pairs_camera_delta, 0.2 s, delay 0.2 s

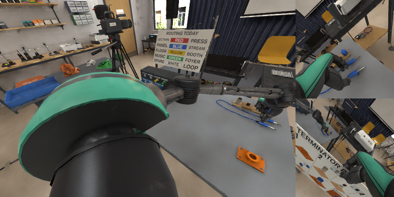R 630 166 -122, 3 79 62, 41 -57 71, 0, tips 15 40 124, 21 53 126, 4 51 123, -12 48 123, -27 49 108. L 580 98 491, 11 79 60, -75 46 -46, 25, tips 15 -28 124, 24 -68 125, 6 -68 125, -10 -40 65, -21 -39 59. Base. Head 69 37. Camera 479, -9 -77 -63

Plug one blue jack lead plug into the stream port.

R: position x=-1 y=-1 z=+0 thumb thumb_x=+0 thumb_y=+32 thumb_z=-17 index index_x=-3 index_y=-25 index_z=-13 middle middle_x=+1 middle_y=-5 middle_z=-3 ring ring_x=+1 ring_y=-6 ring_z=-3 | L: position x=+6 y=+24 z=+13 rotation rx=+0.1 ry=-0.6 rz=-0.5 grip=-1 thumb thumb_x=+0 thumb_y=+1 thumb_z=+0 index index_x=+0 index_y=+1 index_z=+0 middle middle_x=+0 middle_y=+1 middle_z=+0 ring ring_x=+0 ring_y=+0 ring_z=+1 little little_x=+0 little_y=-1 little_z=+0 | base forward=+0 left=+0 turn_left=+0.0 | head pan=-0.1 tilt=+0.0
